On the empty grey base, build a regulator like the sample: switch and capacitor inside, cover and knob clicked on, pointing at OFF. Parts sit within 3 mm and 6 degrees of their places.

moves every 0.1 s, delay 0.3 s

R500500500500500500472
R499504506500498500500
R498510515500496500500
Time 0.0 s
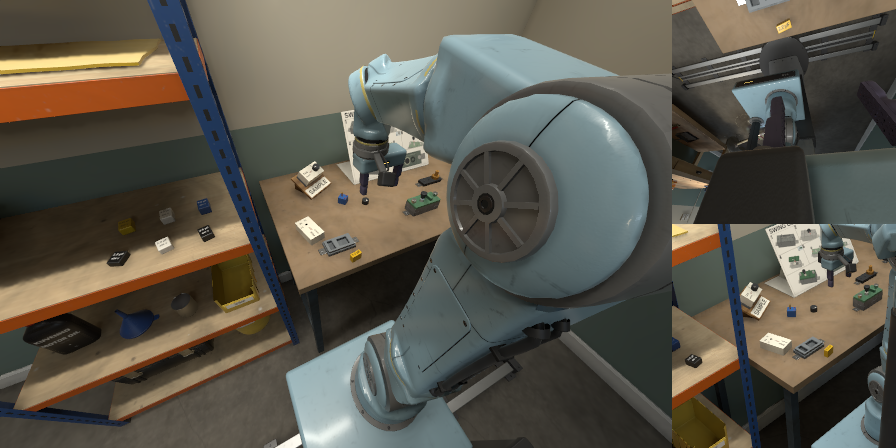C545 R518577352500600501591499541072e531517272

R496518527500493500500
R494524537500489500500
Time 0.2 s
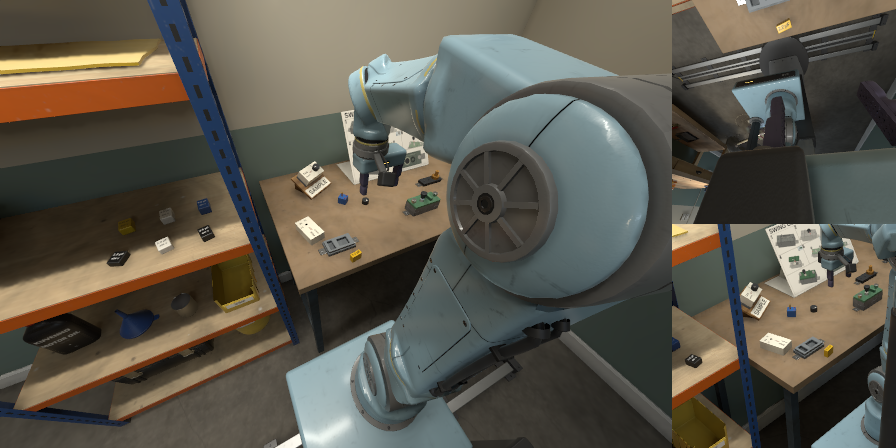C545 R518578352500600501591499542069e531517272

R493529543500487500500
R493530545500487500500
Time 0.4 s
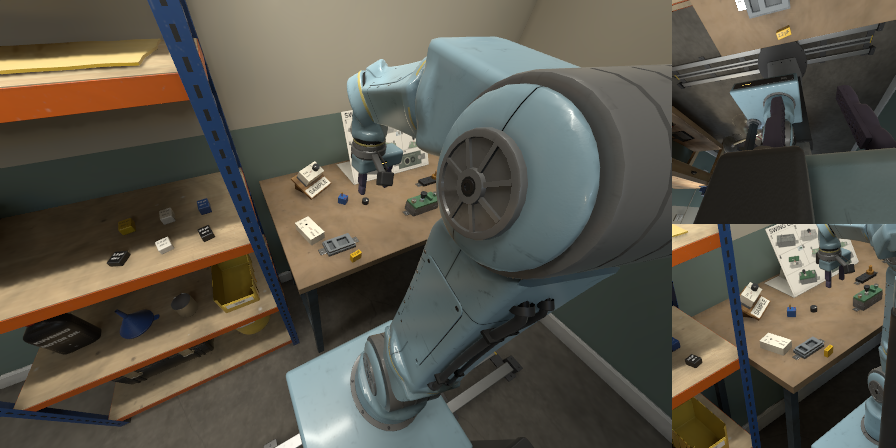C545 R517580356500600501589499545045e531517275

R494530544500488501500
R493531545500487501500
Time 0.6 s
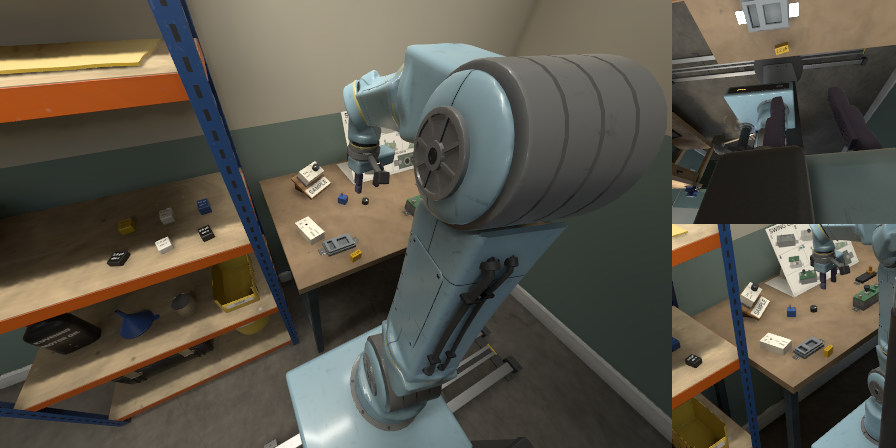C545 R516586365501600500585499553044e529518284

R493531546501487500500
R493530545501487500500
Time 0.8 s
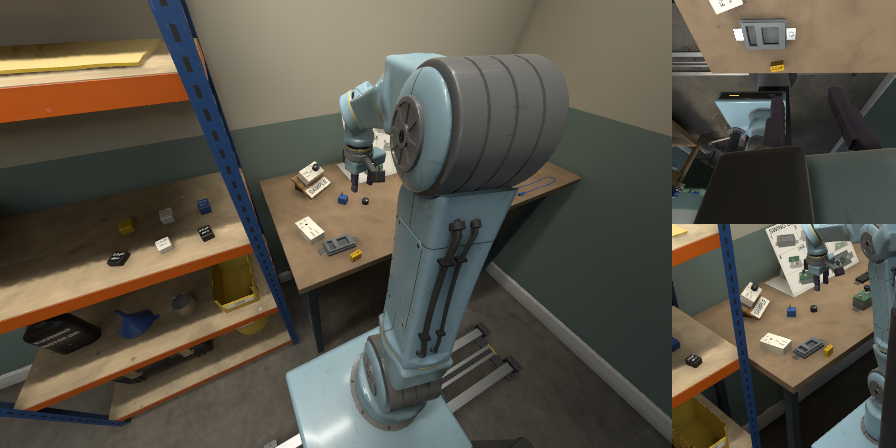C545 R515593375500600500579500561044e527519295

R493529544501487500500
R493530545501487501500
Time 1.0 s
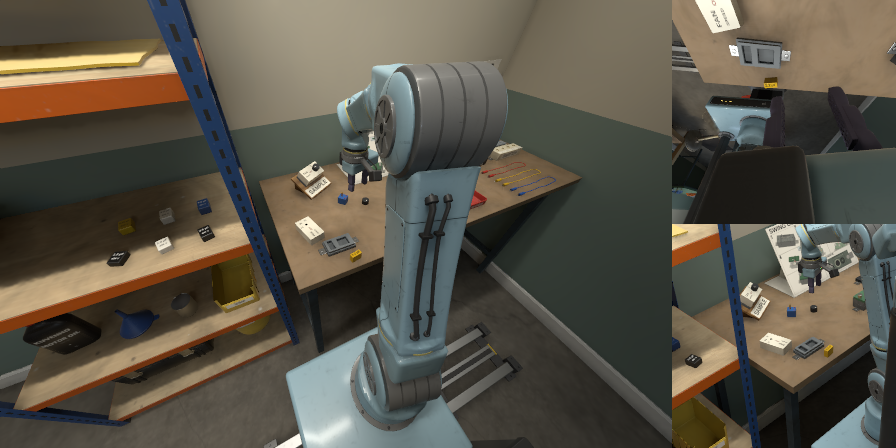C545 R513598382500600499574500567044e525522306

R493531544500488501500
R494531542500488500500
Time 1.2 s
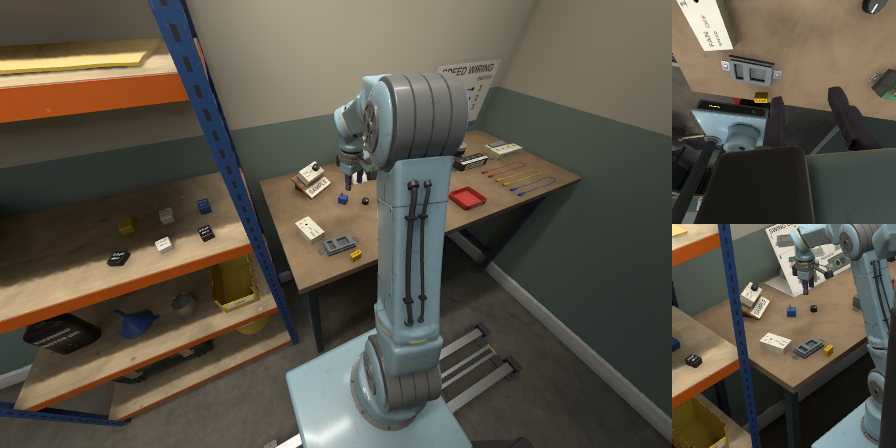C545 R512604392500600500567500574044e523526317

R494530538501489500500
R495528533501491500500
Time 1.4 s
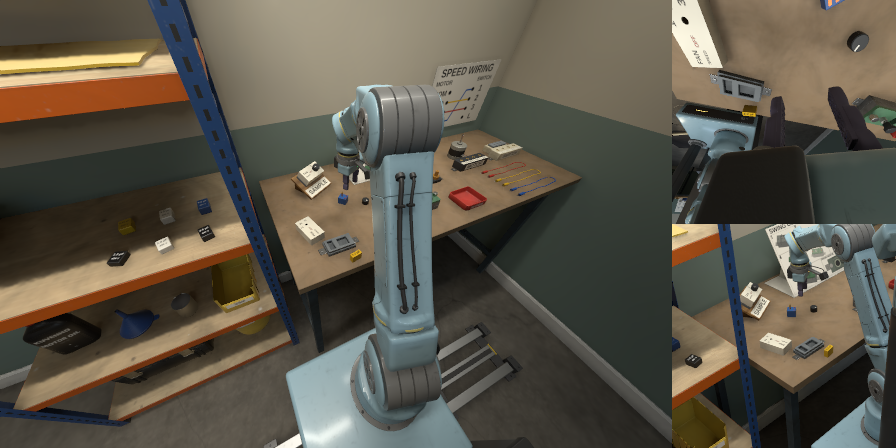C545 R510613405500600500557500582044e522532327

R497526525501493500500
R497524517500495500500
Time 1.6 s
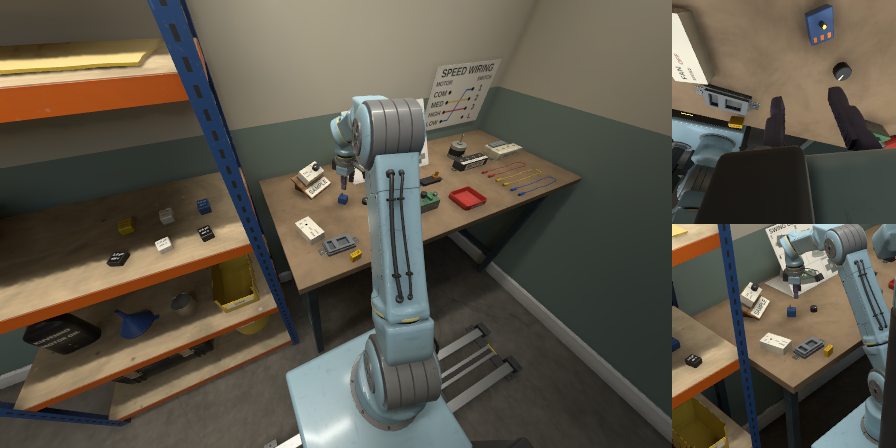C545 R509619413500600499550500587044e521538337

R498519509500497501500
R499514503
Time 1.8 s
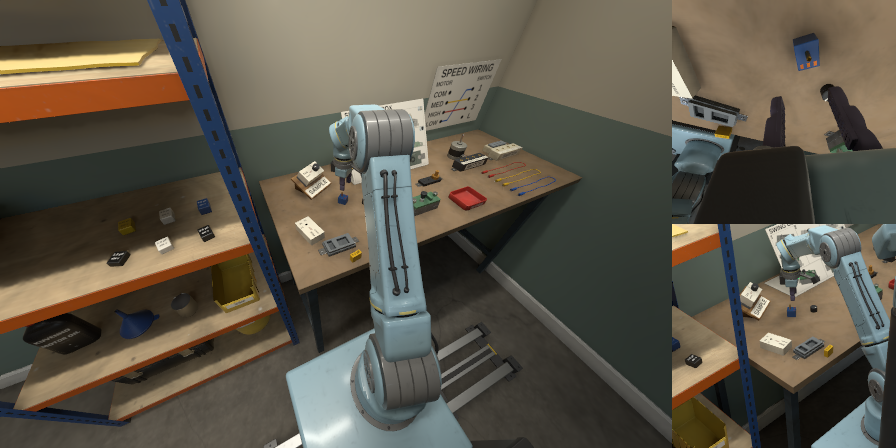C545 R508625420500600500544500590044e521545344

R500507500501500500500
R500503500
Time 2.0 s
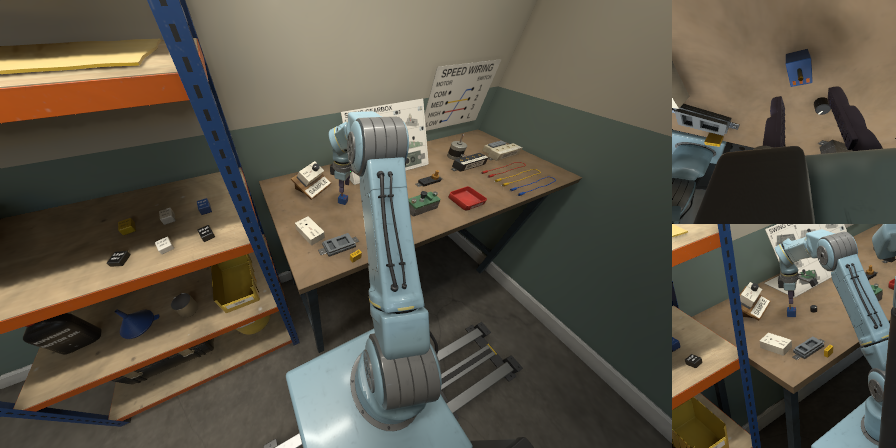C545 R507631423500600499541501591044e520549348

hold
hold
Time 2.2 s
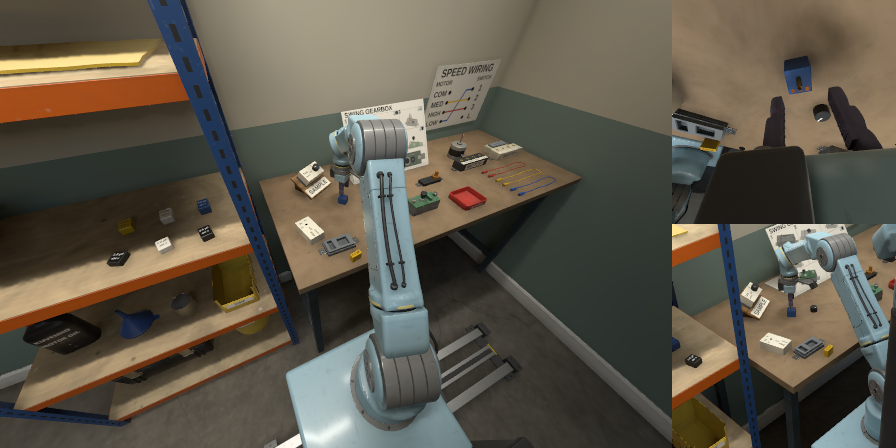C545 R507633424500600500541500591044e520550350

R500501500
R500507501
R500515501
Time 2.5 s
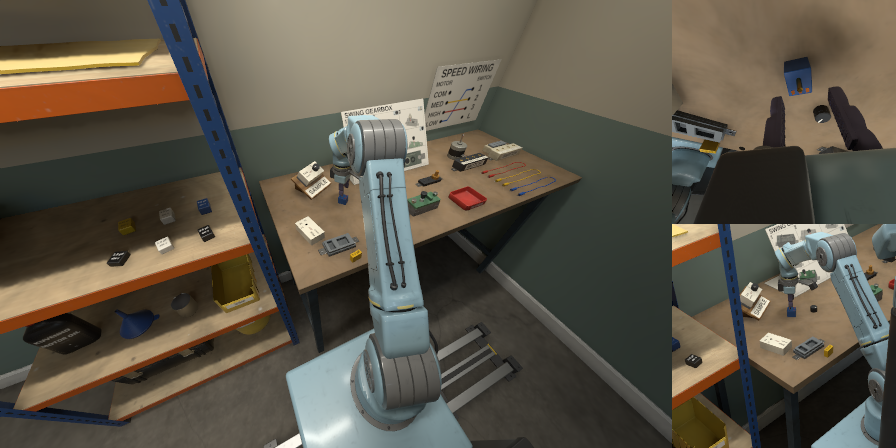C545 R507633424500600500541500591044e520551350

R499519501
R499519501
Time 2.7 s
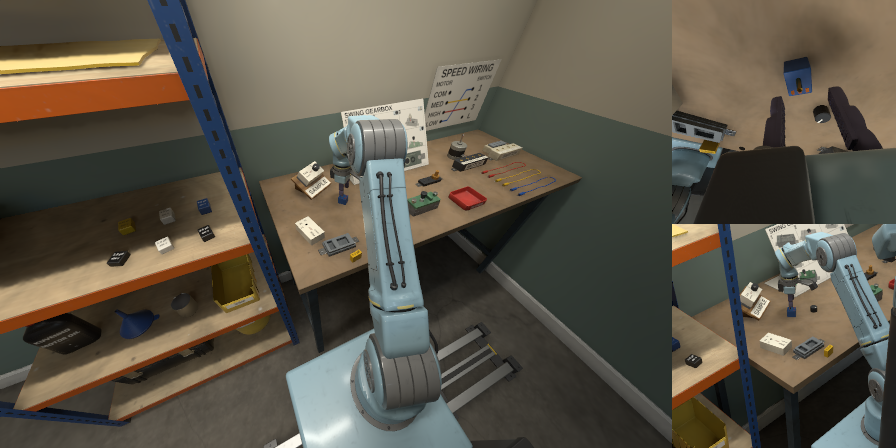C545 R507633424500600500541500591044e520551350

R500515500
R500510500500500500474
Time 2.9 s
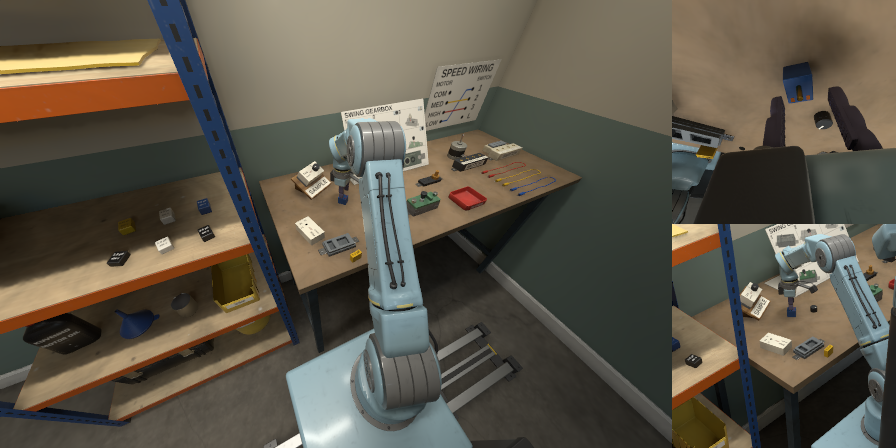C545 R507637424500600500541500591044e520552351

R501504501
hold
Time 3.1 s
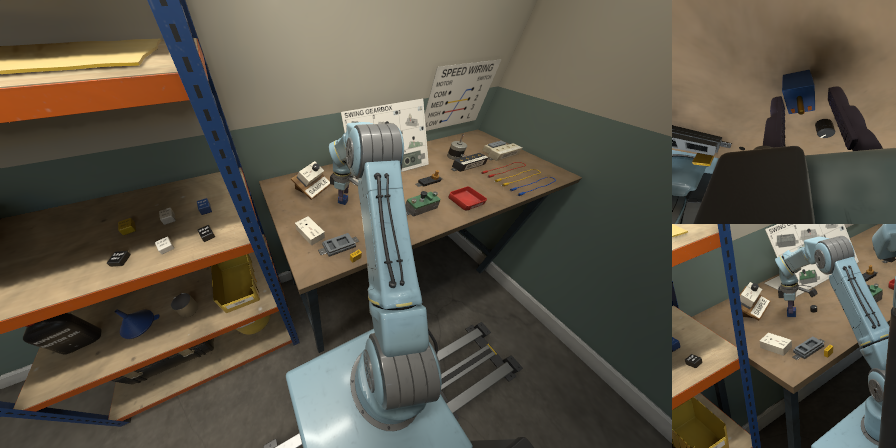C545 R507642424500600500541500591044e520554353

hold
R500500500
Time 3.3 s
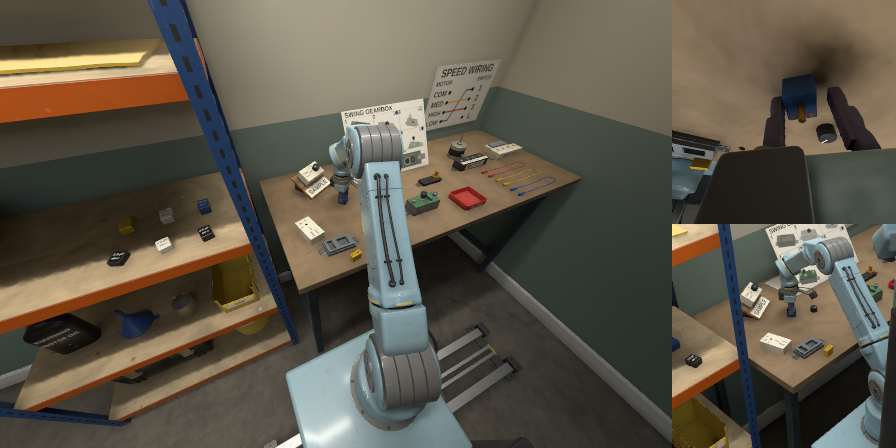C545 R507643424500600500541500591039e520555353

hold
hold
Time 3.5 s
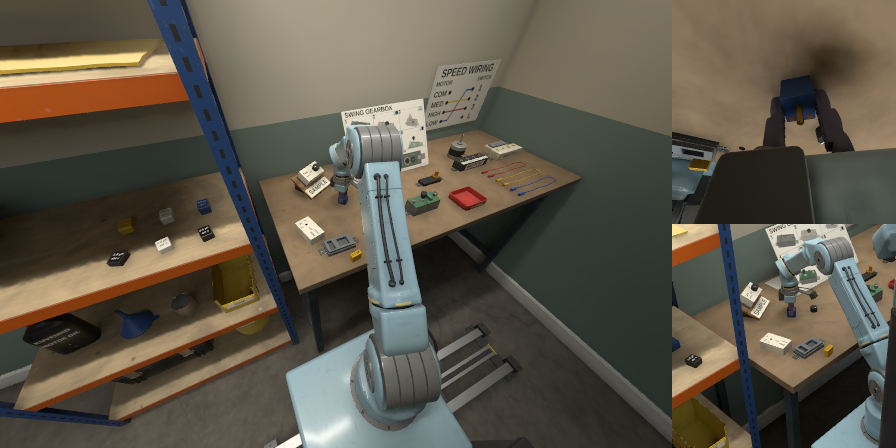C545 R507644425500600500541500591029e520555354

hold
hold
